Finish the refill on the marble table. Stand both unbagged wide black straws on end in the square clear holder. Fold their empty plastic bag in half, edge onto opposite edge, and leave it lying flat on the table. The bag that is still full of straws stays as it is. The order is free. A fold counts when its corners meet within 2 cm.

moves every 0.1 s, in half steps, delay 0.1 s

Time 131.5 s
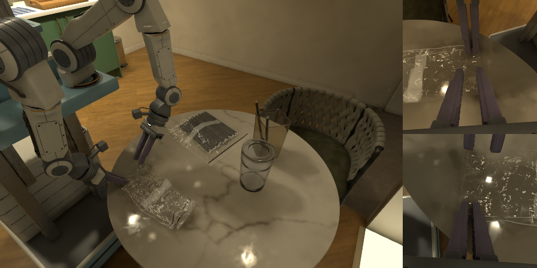C540 R429663382542582539569500427006e410537355 L441648391455579458431500573019e454526423

L502532504
L503536506
L505536507
L505532507
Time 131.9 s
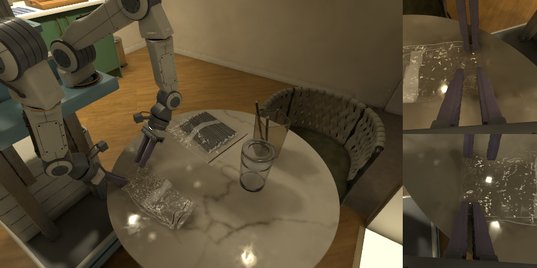C540 R429663382542582539569500427006e410537355 L441653391455579458432500573019e457531422

L507530507
L505528505
L505526505
L506524503
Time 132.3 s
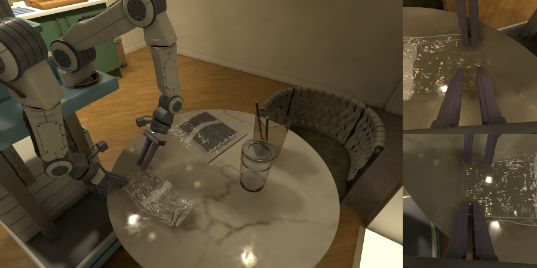C540 R429663382542582539569500427006e410537355 L442657392455579458432500573019e460535423

L506522503
L504520502
L504516502
hold
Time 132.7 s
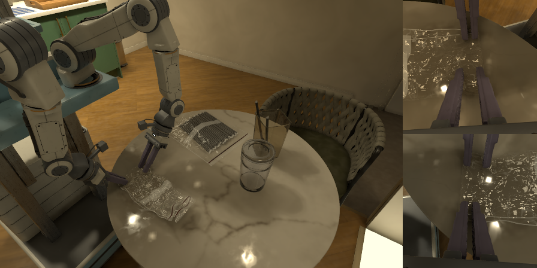C540 R429663382542582539569500427006e410537355 L443660393455579458432500573019e461538423

L502506502
hold
hold
hold
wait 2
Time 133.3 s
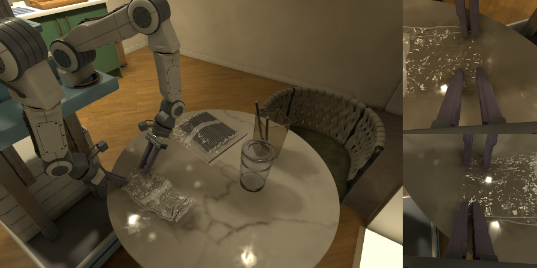C540 R429663382542582539569500427006e410537355 L443661393455579458431500573019e462538423

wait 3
L500496500
L500492500
L500482498
L498474498
R500500500 L498466498
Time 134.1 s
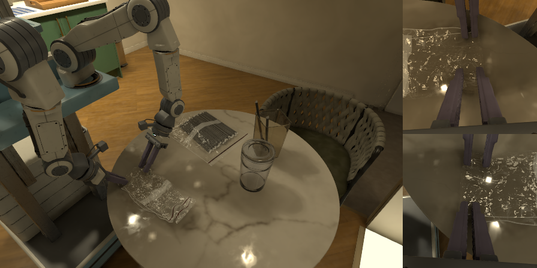C540 R429663382542582539569500427006e410537355 L443659393455579458431500573019e461536423

R500496500 L498458498
R498488500 L503450494502500500500
R498476500 L511440491502498498500
R497460496 L524438487504496497500
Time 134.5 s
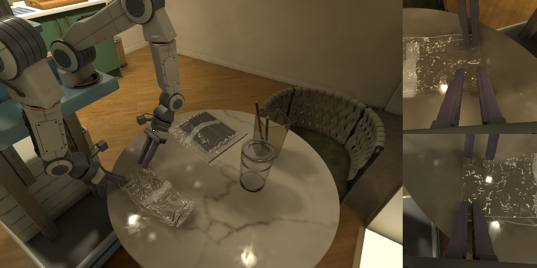C540 R429661382542582539569500427006e409536355 L443652392456579458431500573019e457530423

R497448492 L538440482504492497500
R496440483 L551448476505488495500
R497438475 L560454473505486495500
R499442458498502502500 L553464476505486495500
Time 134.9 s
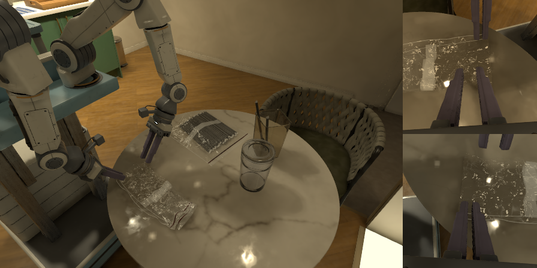C540 R428652379542582539569500427006e404527354 L451643388461582458427500568019e452523424

R503448440496500503500 L543472481
R507454428495500505500 L528482487502492498500
R509458423495500505500
R509464429495500505500
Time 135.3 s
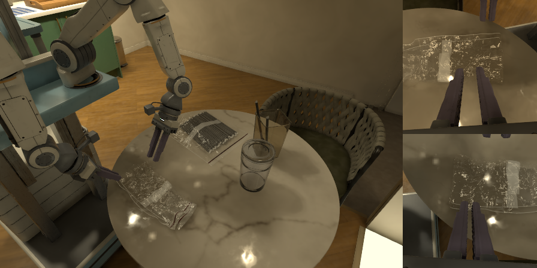C540 R429645370540584538569500427006e396519349 L456640386463583458424500565019e450520424

R507472440
R503482462
hold
hold
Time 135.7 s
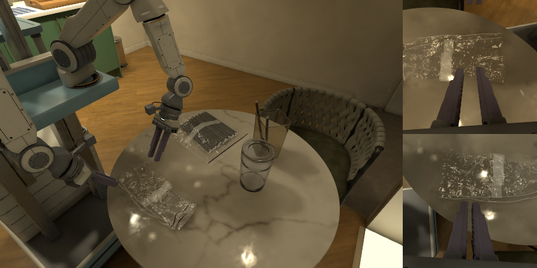C540 R430642362539585536568500427006e391516345 L456640386463583457424500565019e450520424

hold
hold
hold
R510504499500498500540 L502502496500502500536
R523510497502496498540 L505504491
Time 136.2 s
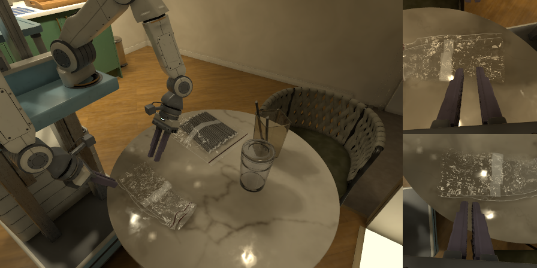C540 R430642362539585536569500427023e391516345 L456640386463583458424500565024e450520424

R545518495502492496527 L508508483498502502500
R561526491505490495500 L513510475
R574532491507488495500 L516512470496500503500
R576536489507488495500 L518512466496500503500
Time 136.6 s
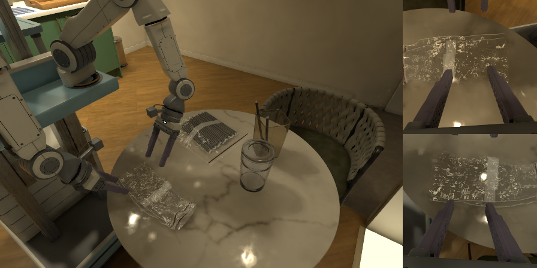C540 R438645361539583540572500431050e396521344 L457641383462582457425500566055e452523422

R569540492505490495500 L518514464496502503500
R557542497504492497500 L518514464496502503500
R544546499 L518514466496502503500
R532548502 L518514468496500503500
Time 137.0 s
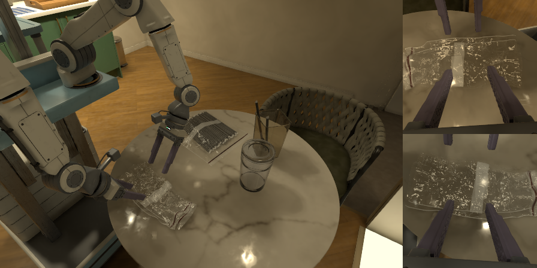C540 R448651360538581544575501434050e402530342 L460643377460580456425500566055e454527419

R524548503500498498500 L516516472496500503500
R518546504 L511518477
R512540503 L506520485
R508534503 L503522488
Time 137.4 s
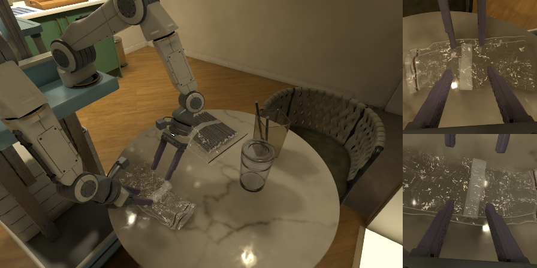C540 R451659361538581545576500435050e406537341 L462646374459579454425500567055e456532417

R504526502 L501524492
R502520502 L501524494
R502514502 L500520496
R500510500 L500516496
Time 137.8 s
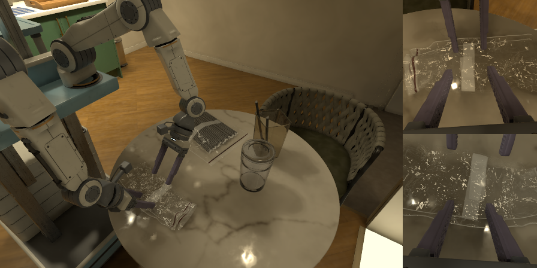C540 R451662361538581545576500435050e407540341 L462650373459579454425500566055e457535416

R500506500 L500514496
L500516498
L500522500
L500526500
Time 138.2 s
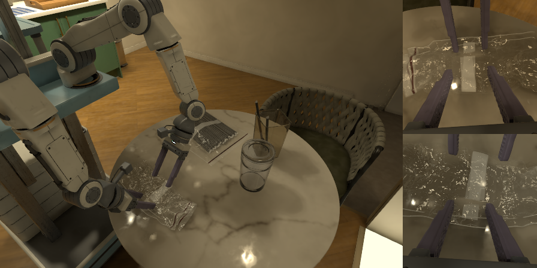C540 R451663361538581545576500435050e407541341 L462652372459579454425500567055e458537415

L502528502
L502528502
L504526502
L504524502
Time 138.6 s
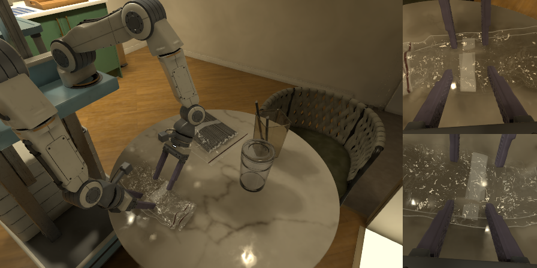C540 R451663361538581545576500435050e407541341 L463656372459579454425500566055e460540415

L504524502
L504522502
L504520502
L502516502
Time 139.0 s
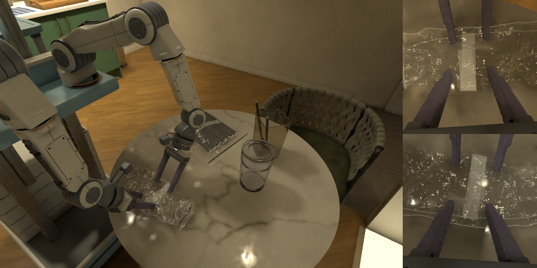C540 R452663361538581545576500435050e407541341 L463660373459579454425500566055e461543415

hold
L502506502500500500497
L500504500500500500496
L500502500
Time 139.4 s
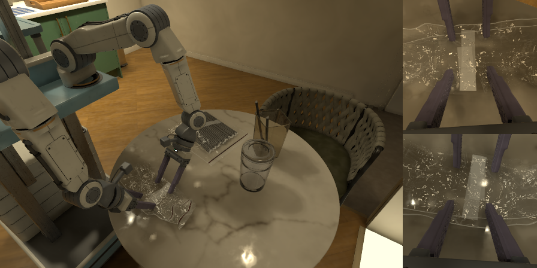C540 R452663361538581545576500435050e407541341 L463661373459579454425500566052e461544415

L500500500500500500503
L500500500
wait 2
L500496500
L500490500
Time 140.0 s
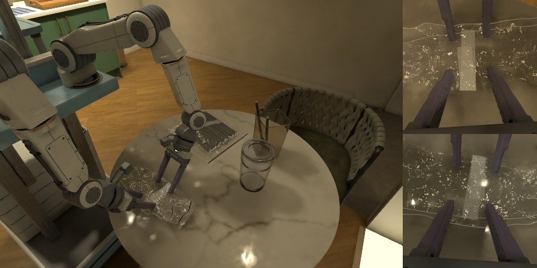C540 R452663361538581545576500435050e407541341 L463661373459578454425500566054e461544415

R500500500 L500478500
R500494500 L500468500
R500486500 L500458500502500498500
R498474498 L500448502
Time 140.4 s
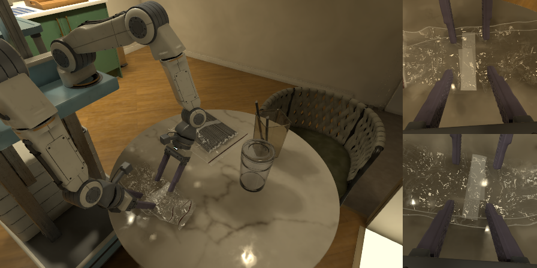C540 R452662361538581545576500435050e407540341 L463657373459579454425500566055e460541415

R497456496 L505438505505500495500
R497442494498502502500 L509430507507500495500
R499432488 L513424512509500493500
R502430482496502503500 L514424514509500491500
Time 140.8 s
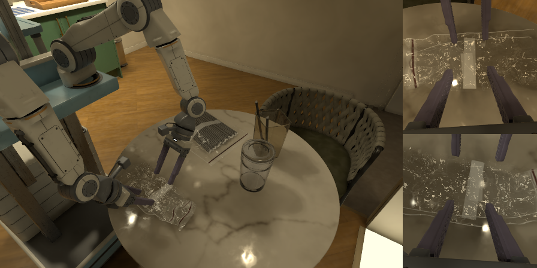C540 R451654360538581544576500434050e404533342 L465647374461581456425500566055e456532417

R506434466495502505500 L514434516509500491500
R514440451493504507500 L512450514
R519444440491506507500 L509470509504500497500
R520448434491508509500 L503484504
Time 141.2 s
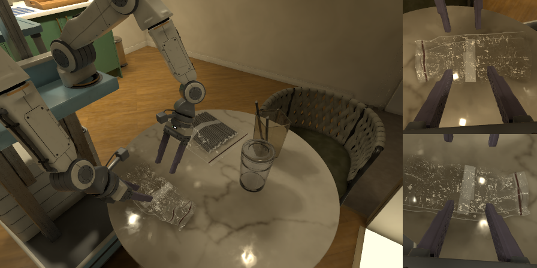C540 R453644353536584540574500433050e399526342 L467638376465584460425500566055e451524419

R519454442491506507500
R516462452493506505500
R510476469
R504486482498502502500
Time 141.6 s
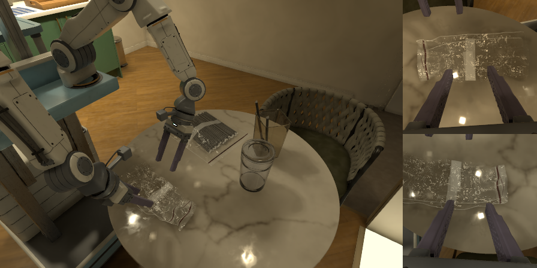C540 R456638346535586536572500431050e396522341 L467637376465585460425500566055e451523419

R501496494
hold
hold
hold
R510504501500500500460 L487504505500502500460
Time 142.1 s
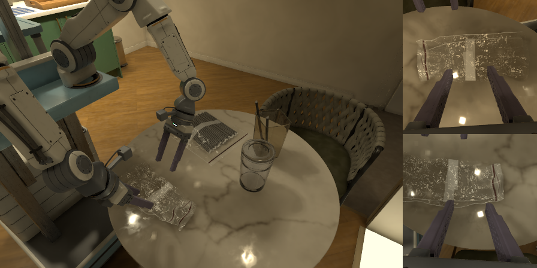C540 R456638346535587536572500431050e396522341 L467637376465585460425500566055e451523419

R522508503500498500460 L473508509500504500460
R540514505500496500462 L449516518500506500460
R556520505 L429522524500506500486
R568524506500496500500 L412528530500508502500
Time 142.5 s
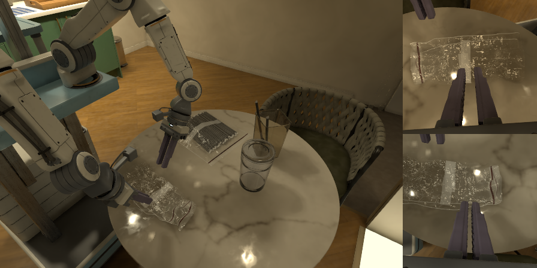C540 R460640346534587536573500432005e399525341 L461639378464584461427500568006e450522419

R574528507500496500500 L403530533500508502500
R576530507500494500500 L401530534500508502500
R572530507 L403530535500508500500
R560532505500496500500 L414532532500508500500
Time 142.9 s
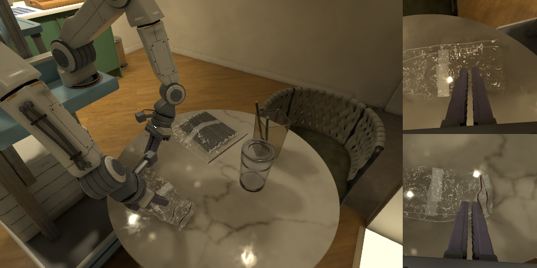C540 R472644347533587537575500434005e405535342 L446644383462584462429500571006e448521418

R546534505 L426536527
R532538504 L447540520500504502500
R520540502 L464542512
R512536501 L481540508
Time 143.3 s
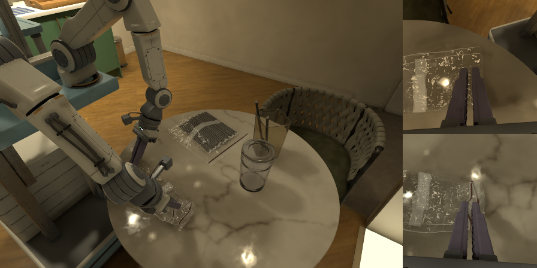C540 R478650348532587538576501434005e409542342 L436650387460584463431500573006e450524416

R506532499 L489538505
R504528498 L494532503
R502526496 L496530502
R502526496 L498526500
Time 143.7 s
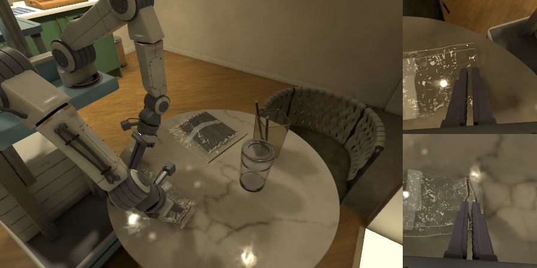C540 R479654348532587538576500434005e410546342 L435655387460584463431500573006e453529415

R502524496 L498524502
R502520496 L500518502
R502514496 L500514502
hold
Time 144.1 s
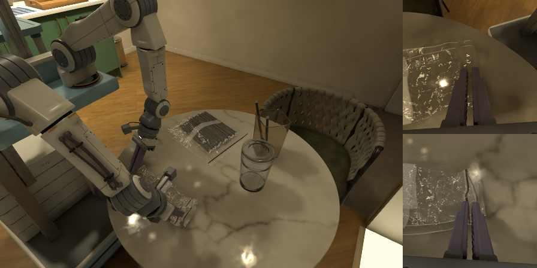C540 R479658347533587538575500434005e411549341 L435659388460584463431500573006e455532414

hold
R500502500 L500502500
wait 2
R500504500 L500502500
R500506500 L500504500
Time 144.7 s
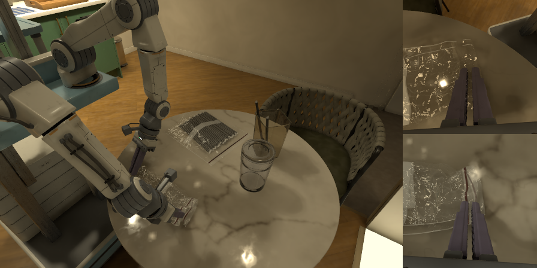C540 R479658347533587538575500434005e411550341 L435659388460584463431500573006e455533414

R500510498 L500506500
R500512498 L500508500
R502514498
R502512498 L500506500
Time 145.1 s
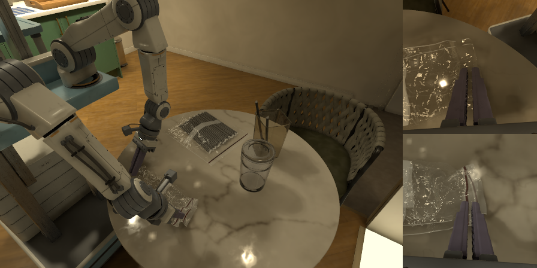C540 R479660347532587538575500434005e411551341 L435660388460584463431500573006e455534414

hold
hold
R498496500 L500496500
R498488500 L500488498
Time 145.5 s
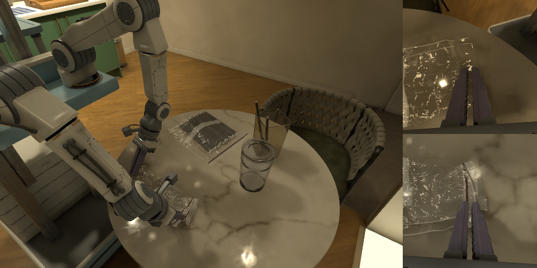C540 R480661346533587538575500434005e412552341 L435661388460584463431500573006e456534414

R498476502 L500478498
R496466502 L500470498
R494454501 L502462498
R490448501 L506454499
